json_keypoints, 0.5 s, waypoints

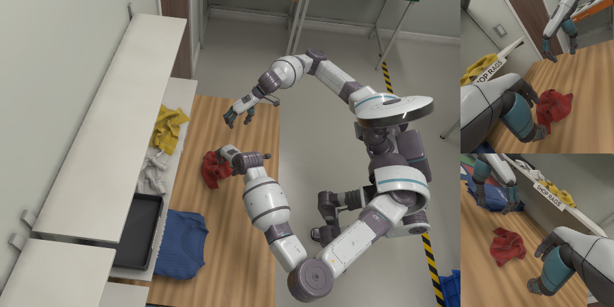R 702 -192 954, 9 3 -100, 90 42 9, 55, tips 21 20 153, 30 96 155, 5 96 155. L 722 60 953, 6 -7 -100, -65 75 -9, 55, tips 21 -20 153, 30 -96 154, 6 -96 155. Base. Camera 713 890 2194, 1 -59 -81, -99 -10 7
{"right": {"points": [691.8, -195.8, 1073.2, 668.1, -207.5, 950.3, 736.1, -175.7, 957.2], "thumb": [21.0, 20.0, 153.2], "index": [30.1, 95.6, 154.7], "middle": [5.3, 96.1, 154.5]}, "left": {"points": [715.0, 67.9, 1072.8, 697.5, 88.2, 949.9, 746.6, 31.4, 956.6], "thumb": [21.3, -19.9, 153.1], "index": [30.1, -95.6, 154.4], "middle": [5.6, -95.8, 154.8]}, "base": [0.0, 0.0, 0.000]}

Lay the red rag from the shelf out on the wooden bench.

{"right": {"points": [691.8, -195.8, 1073.4, 668.0, -207.5, 950.4, 736.3, -175.7, 957.4], "thumb": [21.1, 20.1, 153.2], "index": [30.1, 95.5, 154.7], "middle": [5.4, 95.7, 154.5]}, "left": {"points": [738.3, 79.4, 981.5, 748.8, 75.5, 856.2, 812.9, 47.4, 885.4], "thumb": [21.5, -20.1, 153.1], "index": [30.0, -95.8, 154.4], "middle": [5.7, -95.2, 154.7]}, "base": [-0.1, 0.0, 0.000]}
